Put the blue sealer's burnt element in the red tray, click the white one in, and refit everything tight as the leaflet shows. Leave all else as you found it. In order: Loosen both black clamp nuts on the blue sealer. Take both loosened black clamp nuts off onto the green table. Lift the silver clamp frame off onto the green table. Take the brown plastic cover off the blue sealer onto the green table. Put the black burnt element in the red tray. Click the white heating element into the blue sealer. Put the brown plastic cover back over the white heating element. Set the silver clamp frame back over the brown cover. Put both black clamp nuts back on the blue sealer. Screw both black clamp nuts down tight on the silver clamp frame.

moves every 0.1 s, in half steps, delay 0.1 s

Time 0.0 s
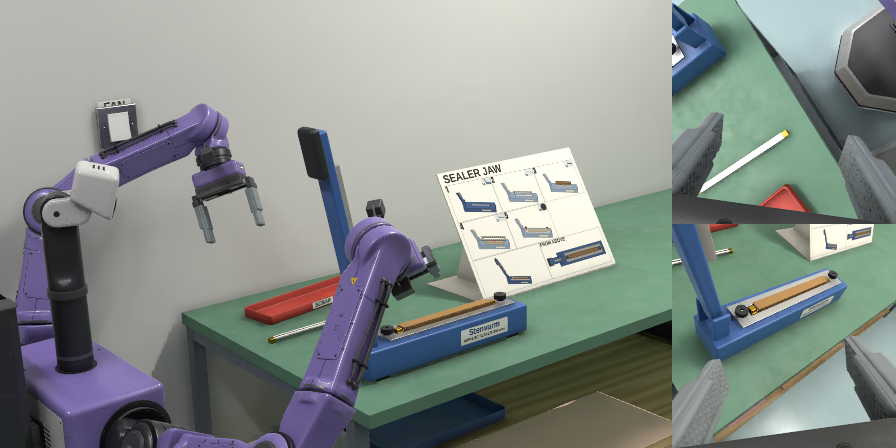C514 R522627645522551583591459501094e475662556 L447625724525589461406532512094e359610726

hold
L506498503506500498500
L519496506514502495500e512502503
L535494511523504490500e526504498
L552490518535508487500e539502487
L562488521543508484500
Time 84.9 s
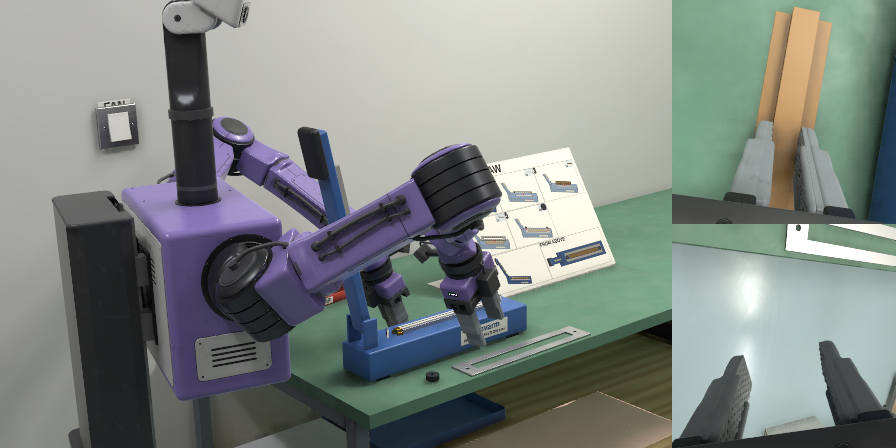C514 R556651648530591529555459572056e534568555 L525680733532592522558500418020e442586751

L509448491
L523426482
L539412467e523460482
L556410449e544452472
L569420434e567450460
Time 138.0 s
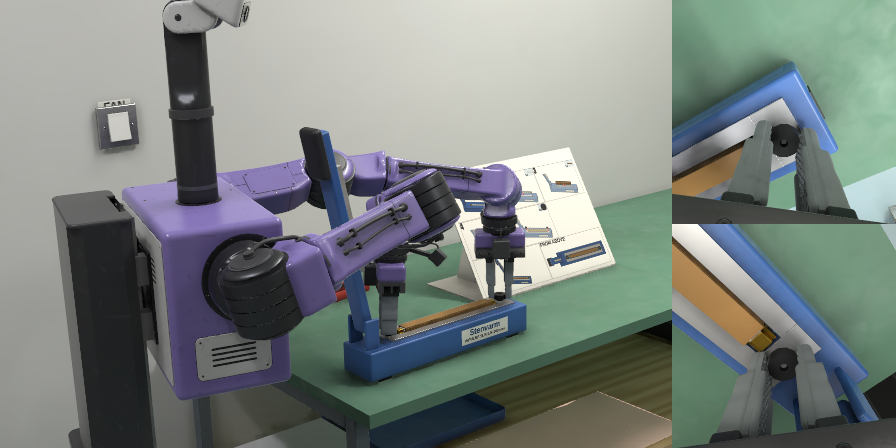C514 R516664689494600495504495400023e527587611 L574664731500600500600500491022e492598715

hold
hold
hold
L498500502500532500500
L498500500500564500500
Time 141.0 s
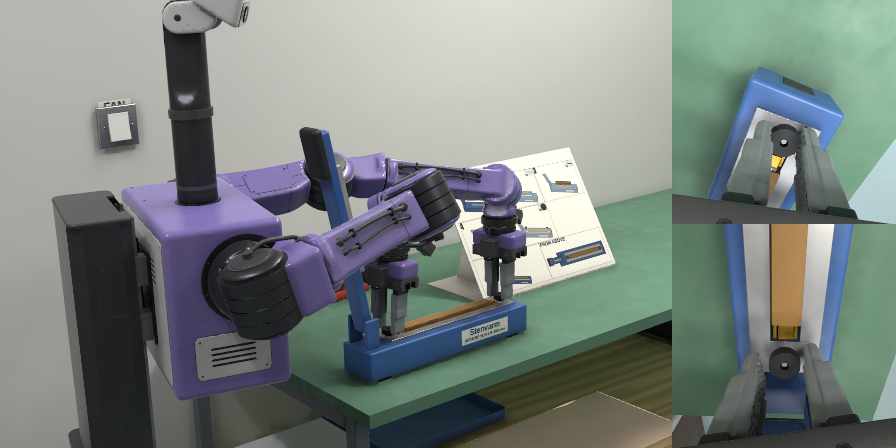C514 R516664689493600495574502433032e527587611 L574664731500600500574500433022e492599716

hold
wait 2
R500500500500502500500
R500500500500518498500
R500500500498542498500
R500500500496562496500
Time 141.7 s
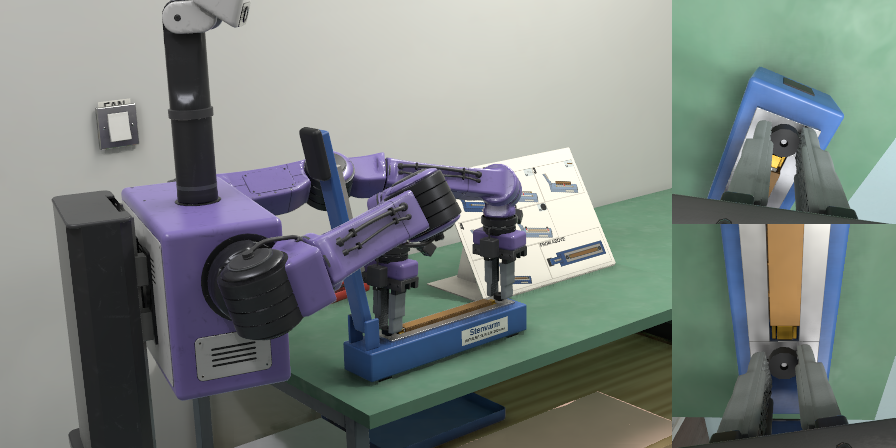C514 R516664689494600496568501427023e528587611 L574664731500600500574500433022e492599716

R500500500494572497500
R500500500494564497500
R500500500500490500500 L500500500500500500500
hold
hold
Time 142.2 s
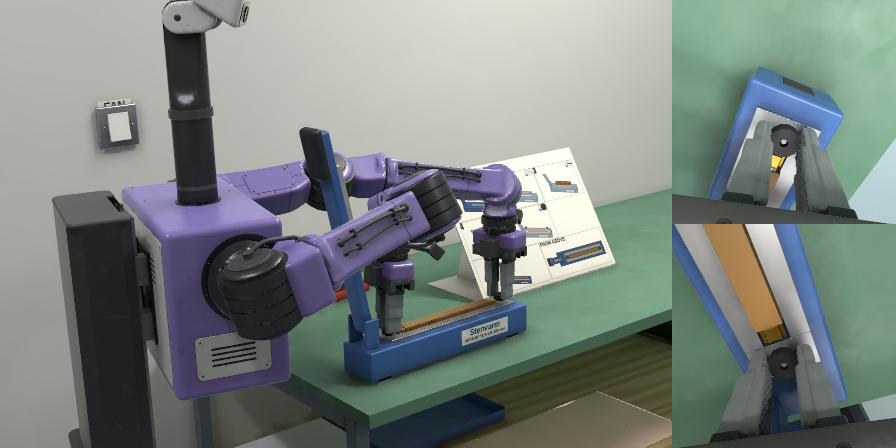C514 R516664689494600496549500413023e528587610 L574664731500600500574500433022e492599716

hold
hold
R500500502500498500518 L500500500500500500518
hold
hold
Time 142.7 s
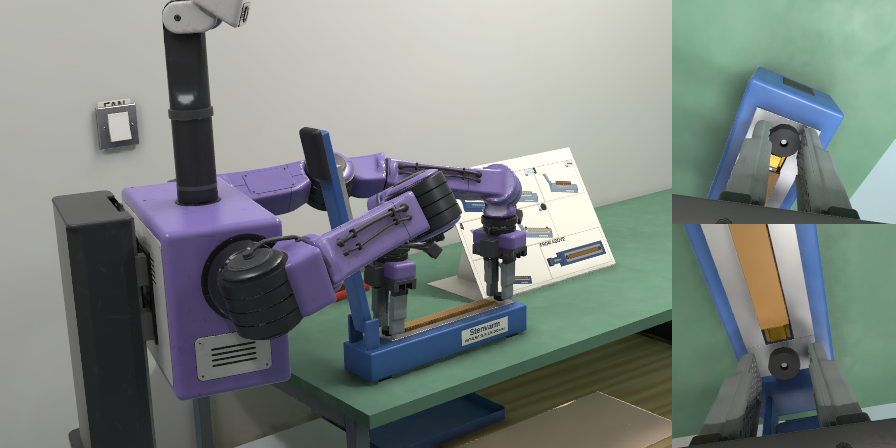C514 R516664689494600496556500417040e528587611 L574664731500600500574500433040e492599716

hold
R500498498 L500498500
R500488498 L500488500
R502478500502500500500 L500476500
R508466499504500498500 L500462500500500498500
R516460499508498495500 L500450500502500496500
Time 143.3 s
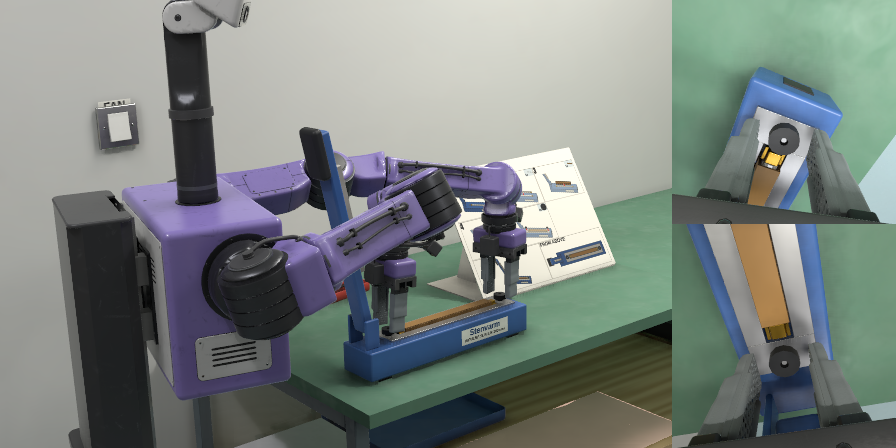C514 R517662689494600496556500417040e528586610 L574662731500600500574500433040e492598716

R532446493517496489500 L504436500505502486500
R545432488529494484500 L506426500510502473500
R552412480536492479500 L508426499513504463500
R550396474538492475500 L508432495515504459500
R548386470538492473500 L508438495516504456500
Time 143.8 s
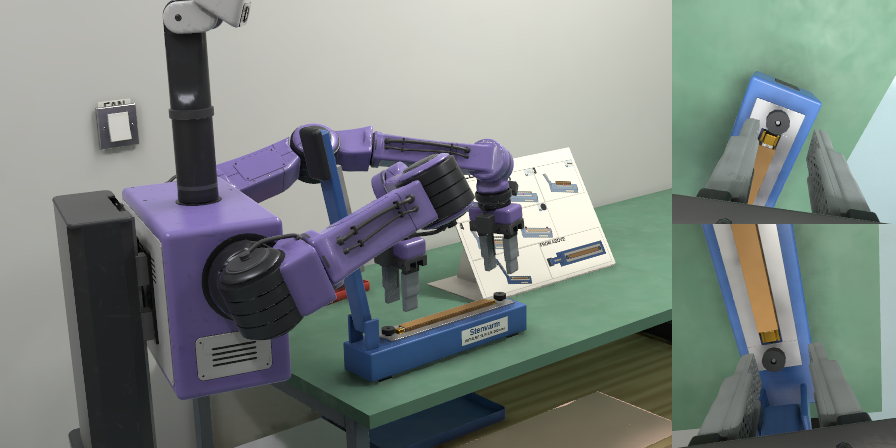C514 R525647687504599514559508420040e533576595 L575648731517598506573492432040e481581726

R546388468536492473500 L508442497514504457500e433448542
R540408471530492477500 L508450497513504463500e443462533
R532434475523494484500 L506458498510504471500
R519464484513496491500 L504474498
R509484493
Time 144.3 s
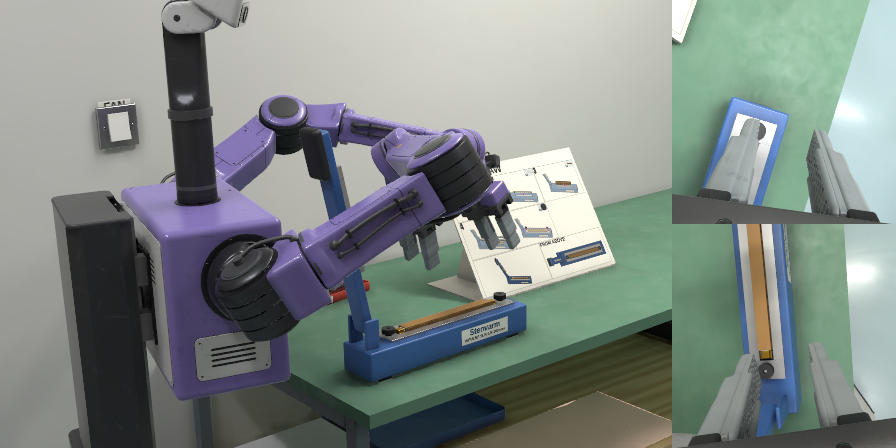C514 R533628681519591536565515426040e534569579 L576637730542590514567480429040e471574732

L502498500500500498500
hold
hold
hold
hold
